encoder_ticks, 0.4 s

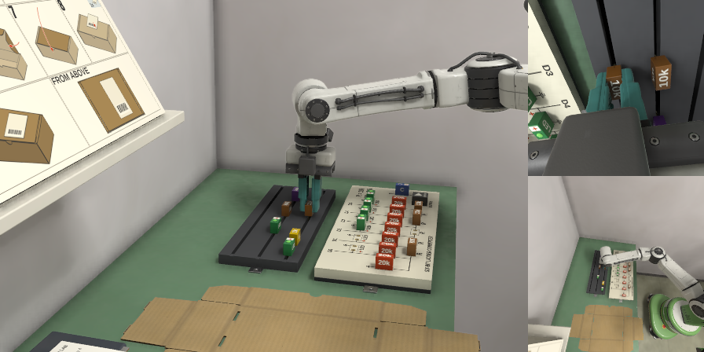R joints 61 86 -97 77 87 -82 -73, 886 -304 20, 0 0 -100, 100 1 0, 15. Torso joints 361. Base. Camera 615 1076 530, 25 -92 -30, -97 -26 0
2736,3022,939,2928,3040,1118,1217,15,361,0,0,2048

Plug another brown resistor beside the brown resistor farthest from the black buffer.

2811,3059,974,3081,3057,1074,1291,0,361,0,0,2048
